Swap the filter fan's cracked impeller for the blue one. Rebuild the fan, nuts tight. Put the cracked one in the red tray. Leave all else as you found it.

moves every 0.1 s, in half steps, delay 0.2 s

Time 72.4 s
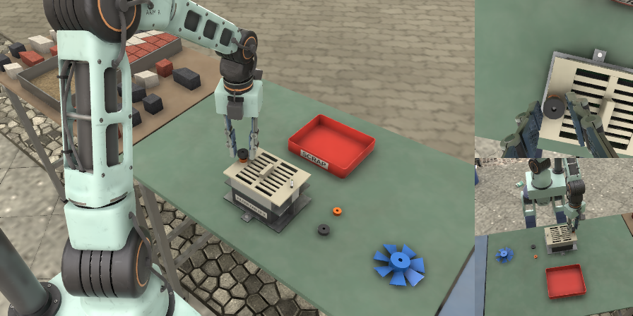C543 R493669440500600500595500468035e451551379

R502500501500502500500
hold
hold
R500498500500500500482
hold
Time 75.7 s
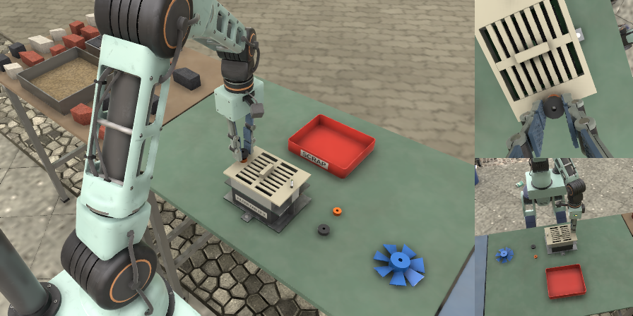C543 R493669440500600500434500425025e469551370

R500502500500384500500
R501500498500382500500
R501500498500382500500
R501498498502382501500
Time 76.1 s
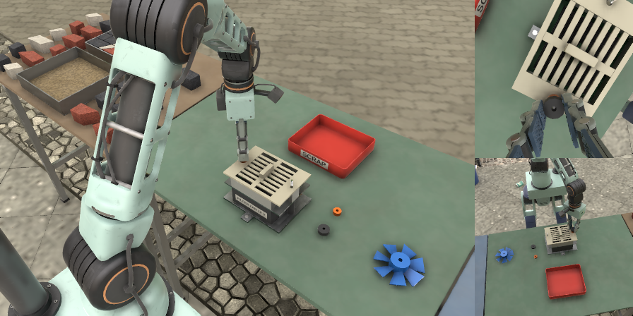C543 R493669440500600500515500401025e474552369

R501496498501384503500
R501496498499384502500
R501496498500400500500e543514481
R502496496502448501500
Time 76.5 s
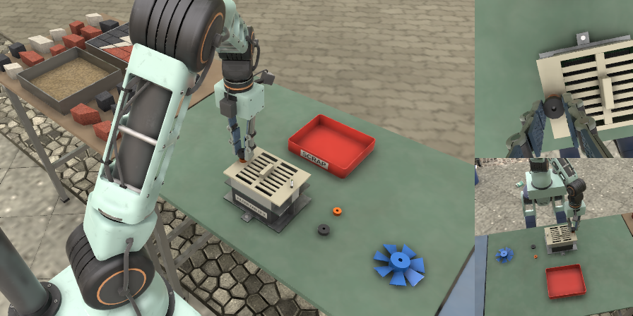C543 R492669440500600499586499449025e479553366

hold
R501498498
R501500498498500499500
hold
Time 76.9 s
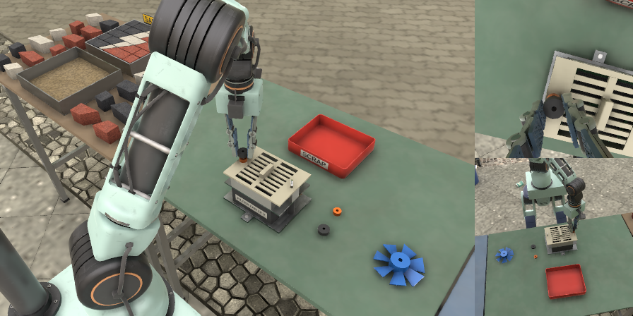C543 R492668440500600500598500481025e485555364

hold
R500476500499514502500e500496489
R497452501499528502500e495492481
R491448507500534500500e486488488
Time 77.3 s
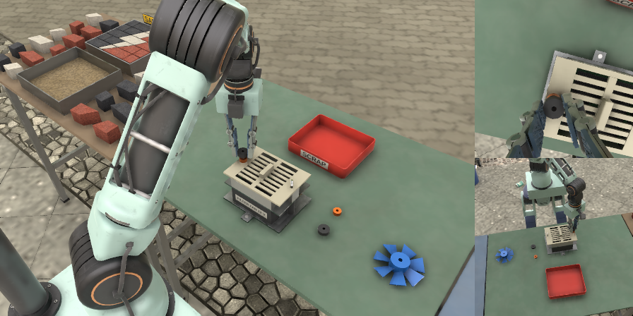C543 R492668440500600500598500480025e485555364

R483462515500536500500
R474494526500538500500
R464528535500540500500
R456562543500540500500
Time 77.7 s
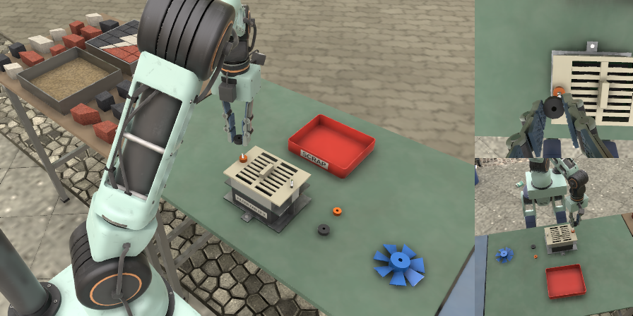C543 R490658442500600500590500456025e483553362

R453584545500538500500
R458598539500538500500e498536573
R465604533501538498500
R477594523503534499500
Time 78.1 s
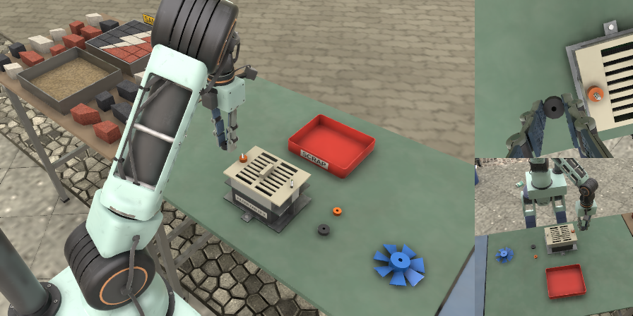C543 R481673451499600499573500431025e483558373

R488582514503528499500
R493560506501518498500
R497540501
R500520500
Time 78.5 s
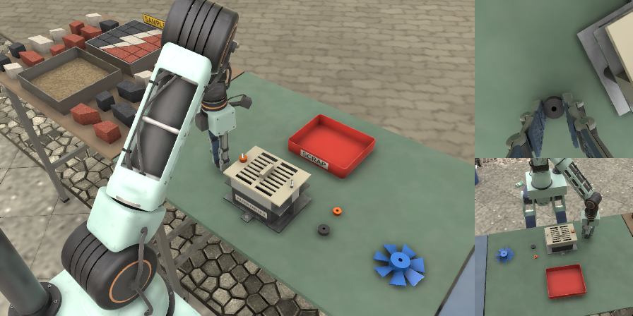C543 R476692455500600500555500416025e483566387

R501508498502500501517
hold
hold
hold
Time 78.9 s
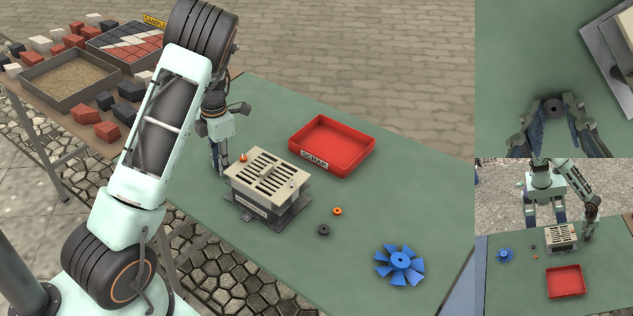C543 R476696455500600500553500415029e483568390

hold
hold
R502476501500510500500
R503450497500522500493
R511424489500528500500
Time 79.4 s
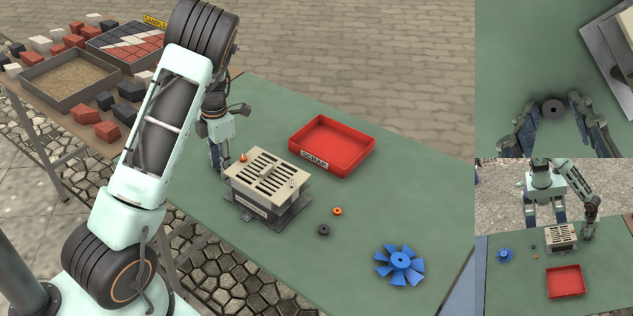C543 R476696455500600500554500416042e483568390

R518408482499530502500
R525404476499530502500
R526410474499532502500
R526428474498532499500
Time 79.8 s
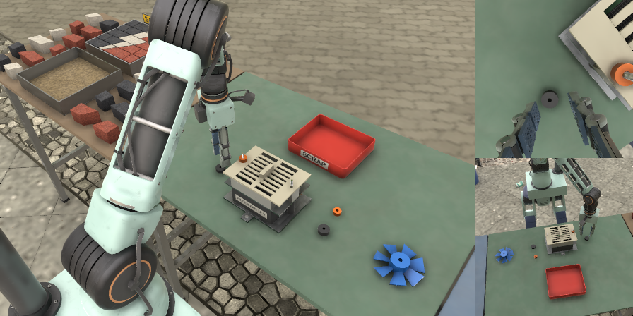C543 R478681453500600501537500407042e479560382

R528446475498534499500
R535466467497532501500
R543484459499530502500
R538498466500528500500
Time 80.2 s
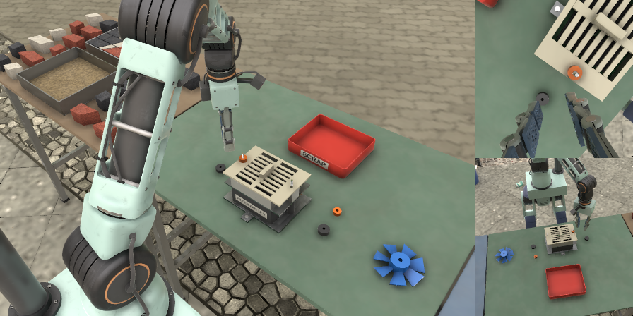C543 R484665447500600501513501401035e474553371

R527502477498526499500
R514502488498514499500
hold
hold
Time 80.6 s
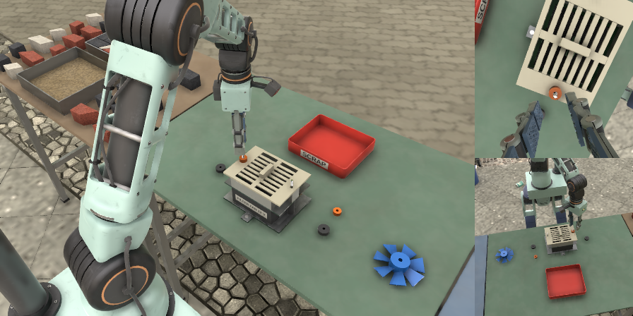C543 R492664440500600500491500400035e473551366

R500500500500500500500
R500504500
R500522500
R502538501
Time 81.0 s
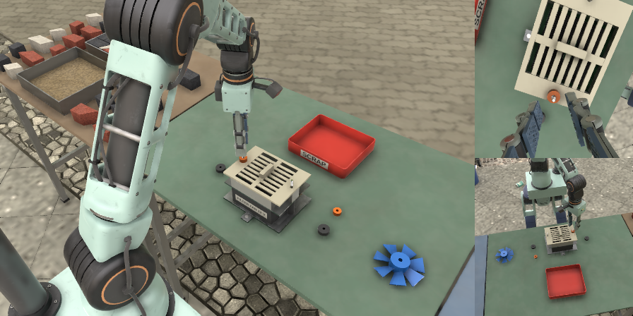C543 R492664440500600500489500401035e473551366

R502542501
R500534500
R500518500
hold
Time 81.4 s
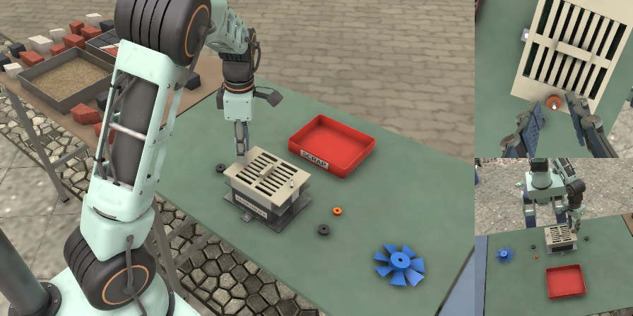C543 R493670440500600500489500401035e476552369

hold
R500500500500500500477
hold
hold
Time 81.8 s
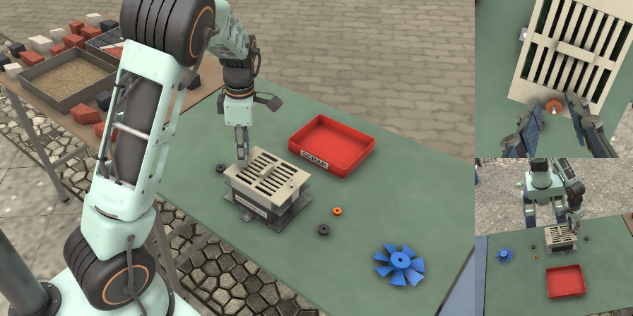C543 R493672440500600500489500401035e476553369

hold
hold
hold
hold
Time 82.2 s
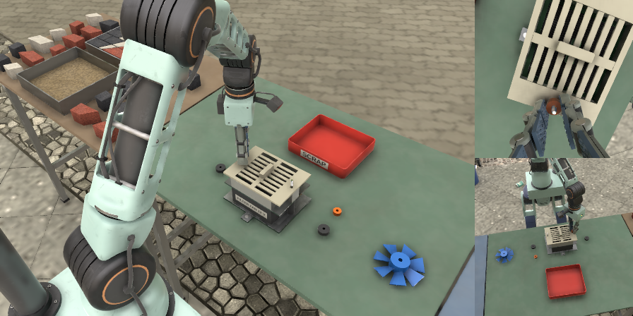C543 R493672440500600500489500401019e476553370

R500500500500500500490
hold
hold
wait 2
R500474500500502500500
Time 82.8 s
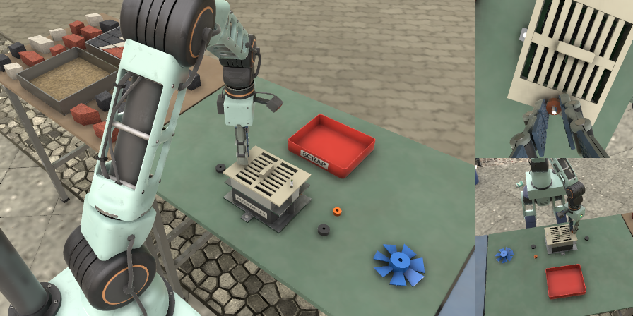C543 R493672440500600500489500401018e476553370

R499448502
R496430500500504500500
R491430501500504500500
R482450501500504500500
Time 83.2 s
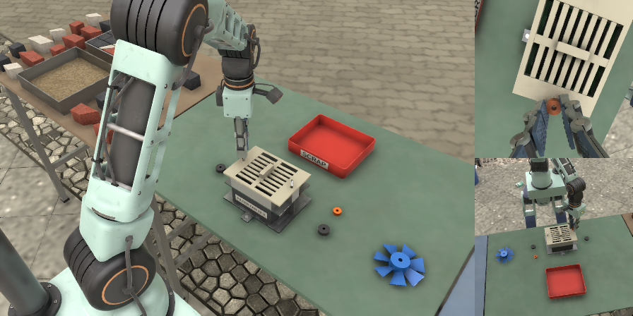C543 R492665440500600500488500401018e474552367

R469482502
R456518506498504499500
R449548507
R439572507500504500500
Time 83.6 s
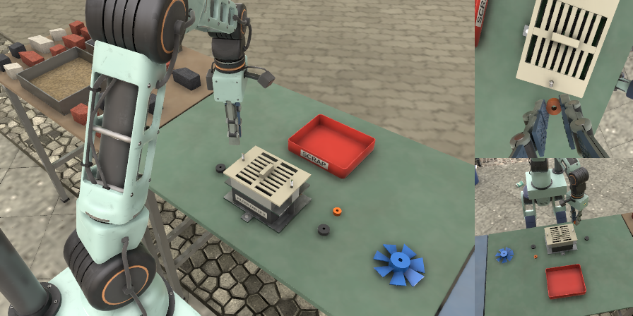C543 R488657440500600500485500401018e469549364

R432586507502506501500
R441594506500504500500
R457598504500504500500
R477594503
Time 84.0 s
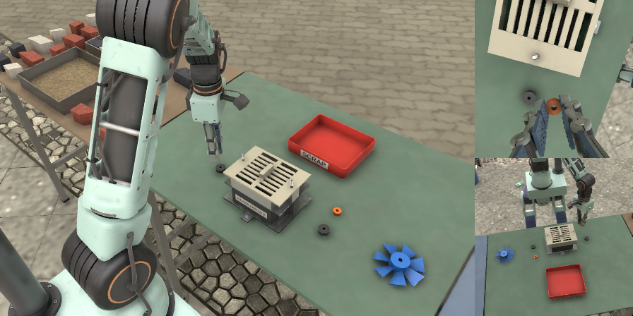C543 R474673442501600500482500402018e469551370

R491582501502502501500
R498562499
R500542500
R500520500
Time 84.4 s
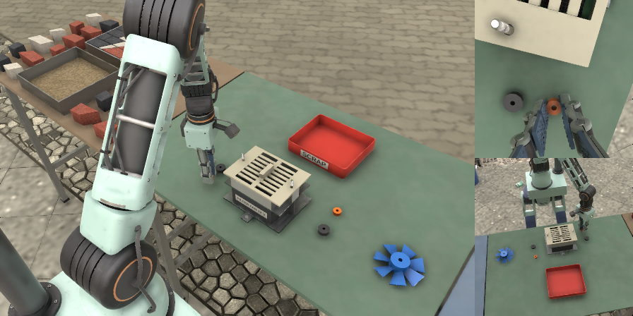C543 R470693442500600500480500402018e473558382

R500506500500500500517
hold
hold
hold
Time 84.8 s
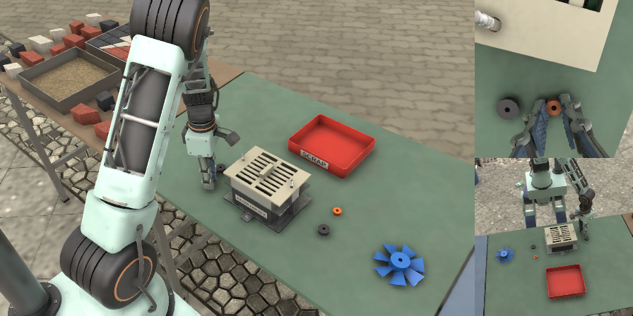C543 R469696442500600500480500402021e474560385

hold
hold
R500474500500528500500
R500442500500558500500
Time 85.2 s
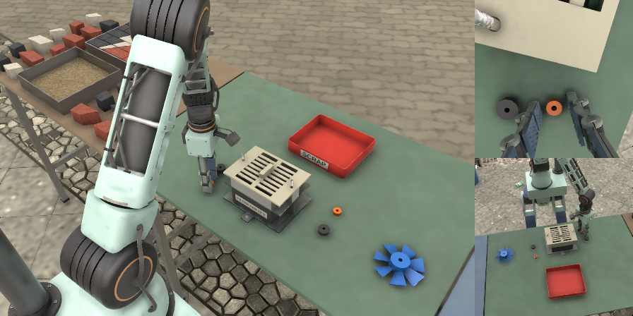C543 R469696442500600500480500402036e474560385

R503410499501572498500
R508394497500576500500
R521392491499582502500
R537404485497584501500
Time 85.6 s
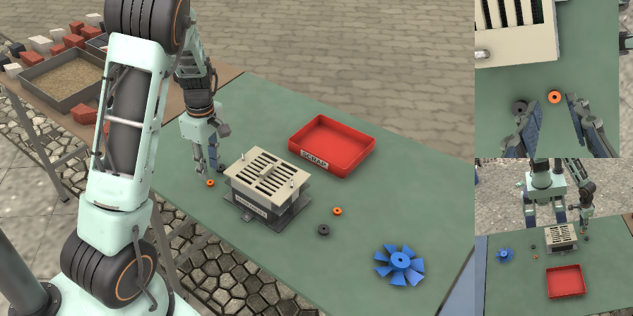C543 R470682442500600501441501419036e468555379

R552428478497586501500
R565454473498586499500
R588478465498588499500
R601496460500586500500
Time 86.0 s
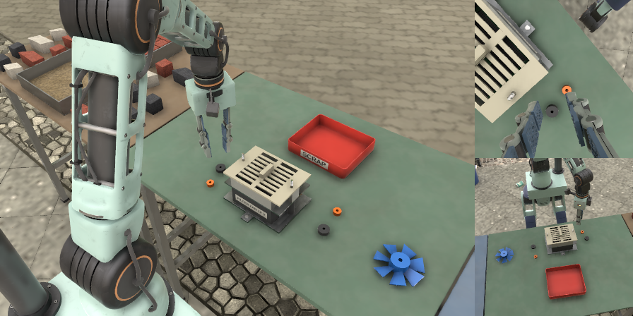C543 R479664438500600500405500470036e461548367

R599506461500582500500
R583506467498580499500
R561506478498574499500
R541506485500564500500
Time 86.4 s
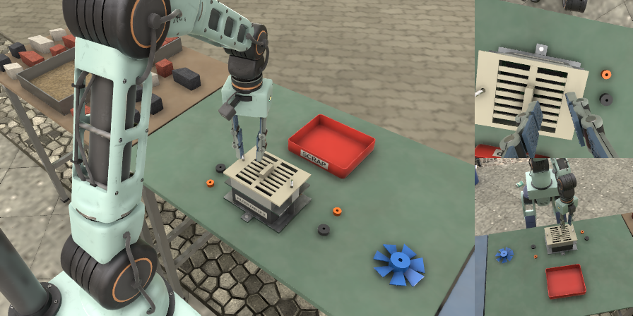C543 R499663430500600500406500533036e463547364

R521504491501538498500
R505502498499512497500
hold
hold
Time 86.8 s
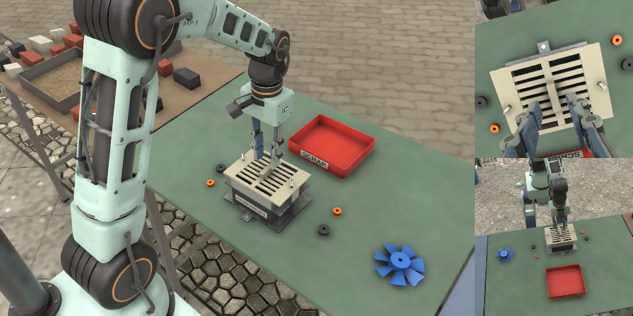C543 R507664428500600500425500566036e466548365

R500520500
R498540499
R500544500
R500534500
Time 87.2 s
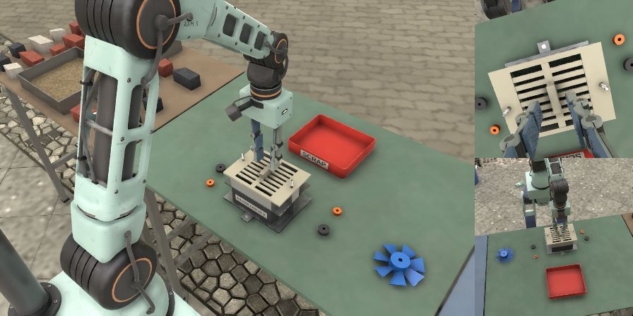C543 R507667427500600500425500566036e466548366

R500518500
hold
hold
R498500499500500500464
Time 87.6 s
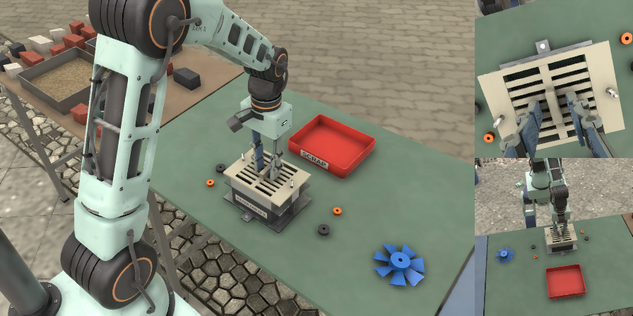C543 R507672428500600500425500566036e468550369

hold
R500500500
hold
hold
hold
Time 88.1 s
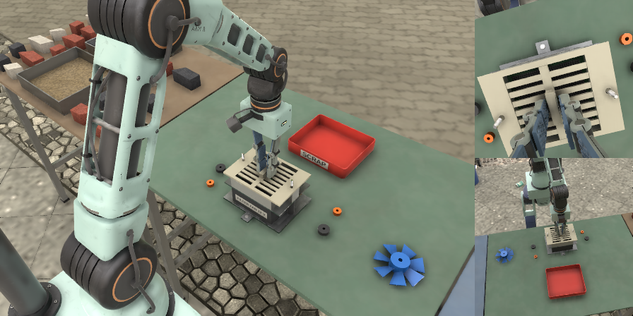C543 R506673427500600500425500566012e468550369

hold
hold
hold
hold
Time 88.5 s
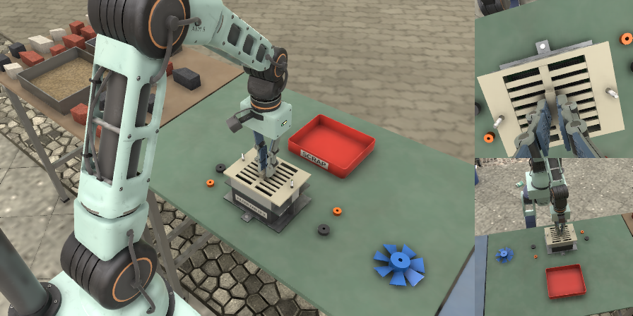C543 R506673427500600500425500566011e468550369

R500472500
R500440500
R501414498
R503406493
R510420476499500502500
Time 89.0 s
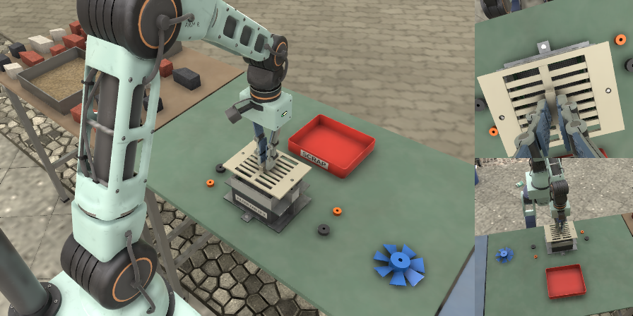C543 R506664427501600500425500566011e466549366

R518446456
R529484430
R538512408
R546528394
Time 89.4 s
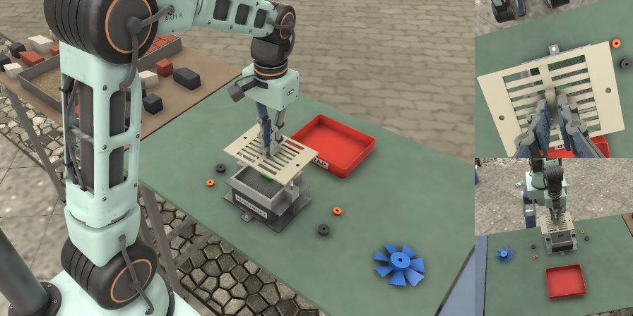C543 R509650421500600500425500566011e461545358

R548534390
R547540387
R545542391
R537550411
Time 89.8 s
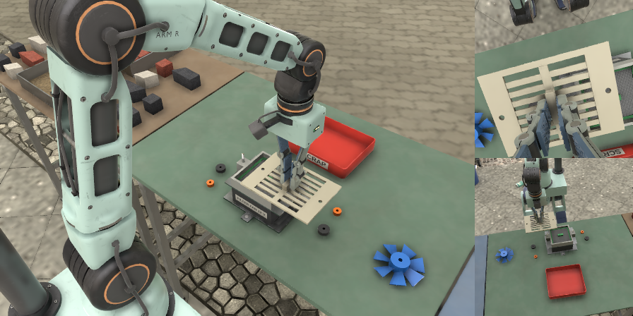C543 R519656397499600500425499566011e459543351

R528562433
R516588461
R508612480
R505612493
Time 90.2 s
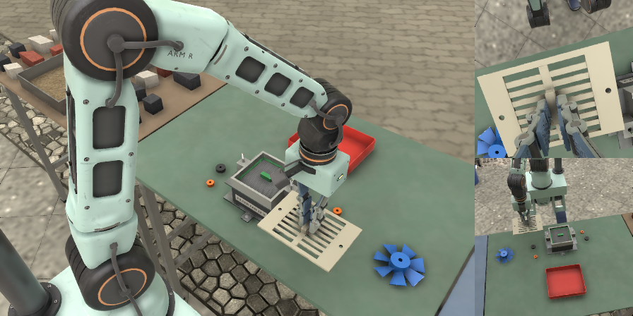C543 R526668380499600500425500566011e464544350

R501596498501500498500
R498570499
R499546502
R499520502
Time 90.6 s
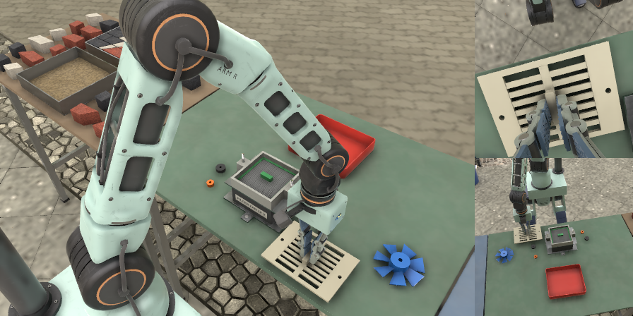C543 R527691378499600500425500566011e478550357

R500506500500500500523
hold
hold
hold
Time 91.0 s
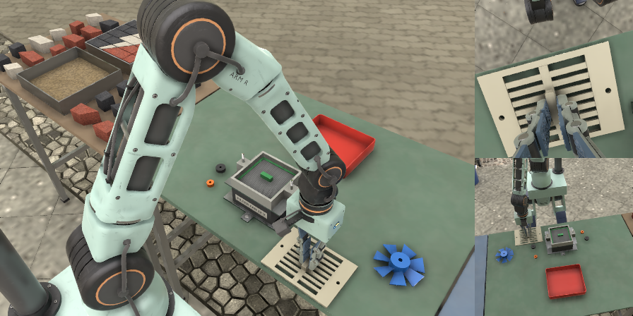C543 R527695379500600500425500566015e482552360

hold
hold
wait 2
R500472500500518500500
R499440502500536500540
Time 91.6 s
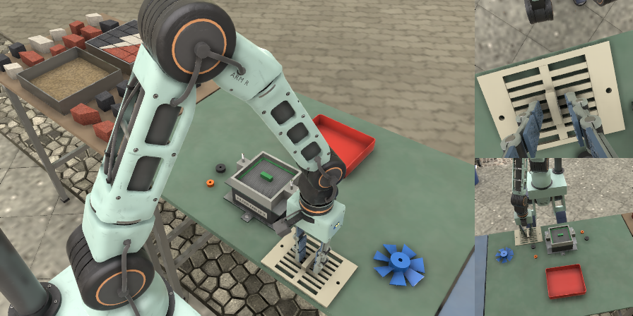C543 R527695379500600500425500566034e482552360

R494406508500546500540
R492390520500550500540
R484390539500552500540
R475406561499554502540
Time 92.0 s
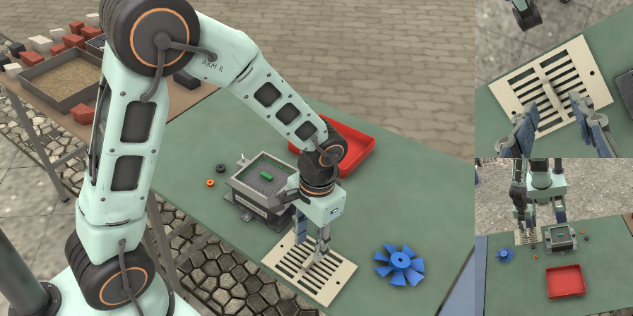C543 R526680380500600500445500584050e473548356

R464434587499558502540
R455458609499558502540
R450476620499558502539
R451488618499558502500
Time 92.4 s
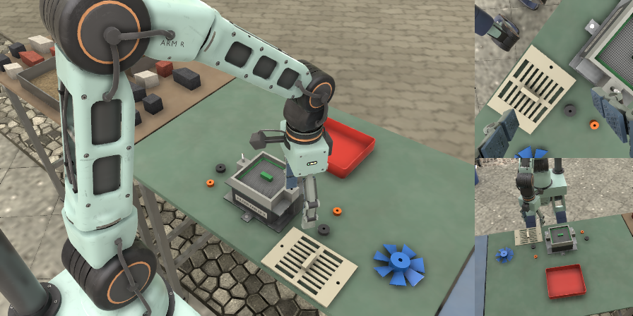C543 R520662395500600500484500599106e461544352

R455498609500558500500
R459508593502556501500
R471530570502554501500
R481552546502552501500
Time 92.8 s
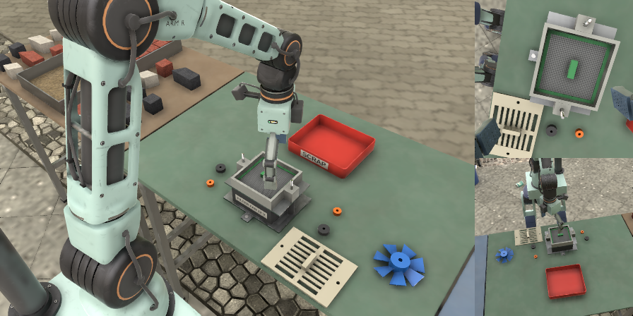C543 R510660419500600499527501596138e461546361

R492554525503548499500
R497542507503540499500
R500524500502524501500
R501508498500508500500
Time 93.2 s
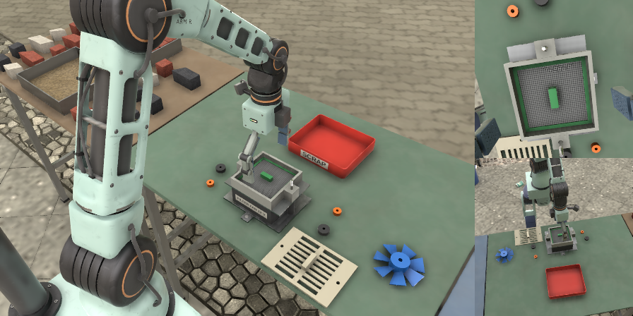C543 R506670428500600500560500580138e462549371

hold
hold
R500528500
R500556500
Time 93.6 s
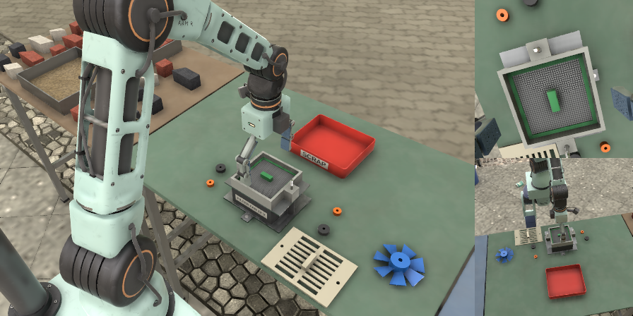C543 R506672427500600500566500575138e463550372

R500562500
R500548500
R498526499
hold
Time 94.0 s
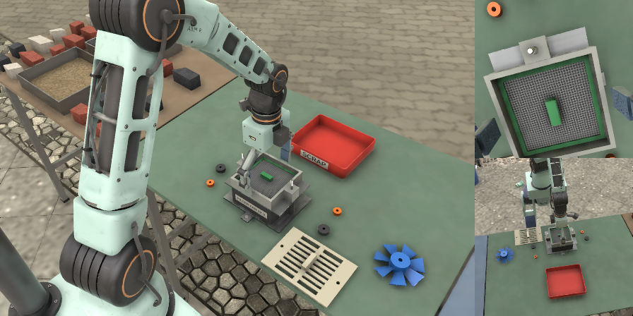C543 R507682427500600500566500575138e465553377

R500500500
R500500500500500500477
hold
hold
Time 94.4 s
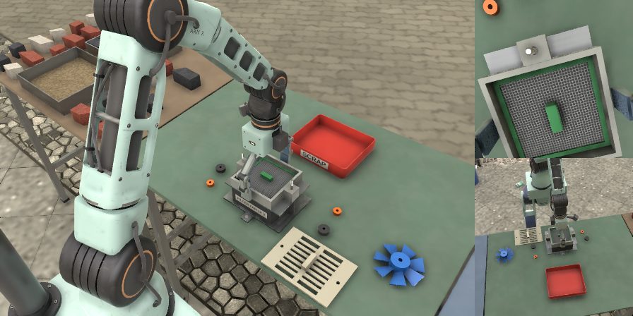C543 R506684427500600500566500575138e466554379

hold
hold
hold
hold
